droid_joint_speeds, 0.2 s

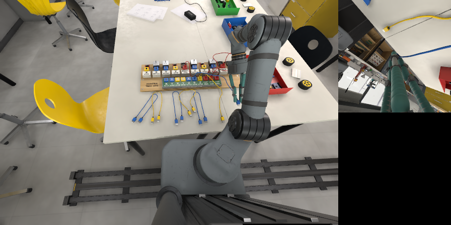R joints 43 -37 44 90 -50 111 -140, 382 -200 105, -70 -17 -69, 67 17 -72, 20. Torso joints 635. Base. Head 0 63. Camera 3 169 699, 45 0 -89, 0 -100 0

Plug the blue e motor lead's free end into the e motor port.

[0.07, 0.20, -0.42, -0.16, 0.13, 0.27, -0.03, 1.00, 0.000, 0.000, 0.000, 0.00, 0.00, 0.00]
